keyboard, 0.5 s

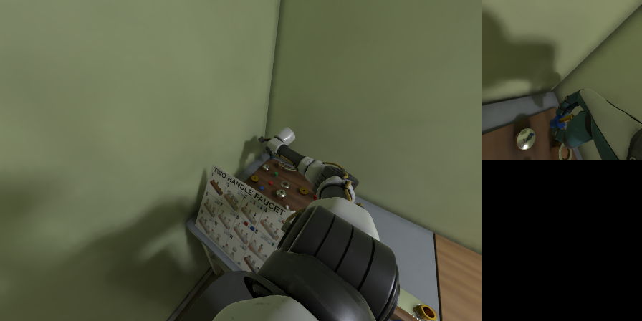R 181 603 710, 0 100 0, -1 0 100, 22, tips 15 29 124, 24 65 125, 6 66 125, -10 40 60, -21 40 54. Base. Head -48 42. Camera 689, 0 67 74, 100 0 0

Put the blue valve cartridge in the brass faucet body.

> a63 r44 s23 e2 x15 thumb 0 1 -1 middle 0 -2 -2 ring 0 1 -2 little 0 1 -2
